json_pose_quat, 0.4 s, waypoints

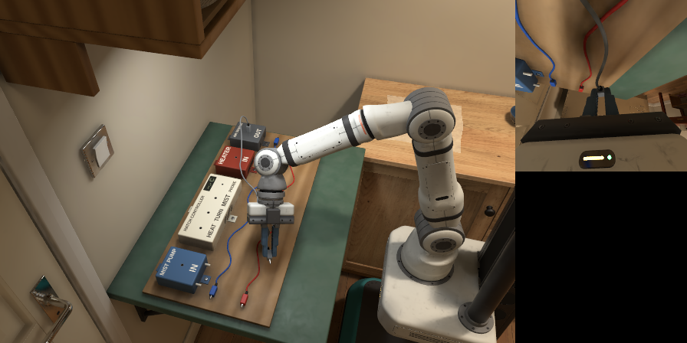R 473 244 70, -15 64 -76, -91 -39 -15, 12. Camera 285 866 990, 23 -68 -70, -96 -29 -3
{"arm": {"position": [0.473, 0.244, 0.070], "rotation": [0.246, -0.796, 0.494, 0.247], "gripper": 0.012}}

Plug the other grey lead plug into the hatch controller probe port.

{"arm": {"position": [0.508, 0.217, 0.136], "rotation": [0.314, -0.835, 0.450, 0.043], "gripper": 0.000}}
